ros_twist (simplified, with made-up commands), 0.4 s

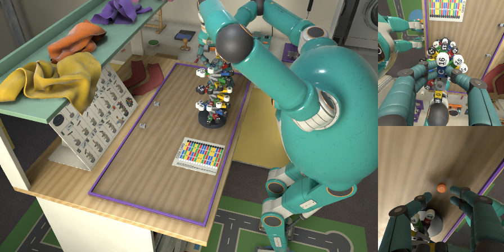R 418 -163 67, 0 0 -100, -89 -45 0, 35, tips 0 -26 146, 12 25 147, -12 25 147. L 419 19 304, -8 -10 -99, 100 0 -8, 12, tips 0 16 145, 12 -13 146, -12 -14 146. Base. Camera 185 1049 930, 23 -72 -66, -95 -30 0

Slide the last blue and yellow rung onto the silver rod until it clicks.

right_twist: {linear: {x: 0.000, y: 0.000, z: 0.000}, angular: {x: 0.00, y: 0.00, z: 0.00}}
right_gripper: {position: 0.035}
right_thumb: {thumb_x: 0.000, thumb_y: 0.000, thumb_z: 0.000}
right_index: {index_x: 0.000, index_y: 0.000, index_z: 0.000}
right_middle: {middle_x: 0.000, middle_y: 0.000, middle_z: 0.000}
left_twist: {linear: {x: 0.002, y: 0.002, z: -0.026}, angular: {x: 0.00, y: 0.00, z: 0.00}}
left_gripper: {position: 0.000}
left_thumb: {thumb_x: 0.000, thumb_y: 0.013, thumb_z: 0.008}
left_index: {index_x: 0.000, index_y: -0.009, index_z: 0.004}
left_middle: {middle_x: 0.000, middle_y: -0.010, middle_z: 0.005}
cmd_vel: {linear: {x: 0.000, y: 0.000}, angular: {z: 0.000}}
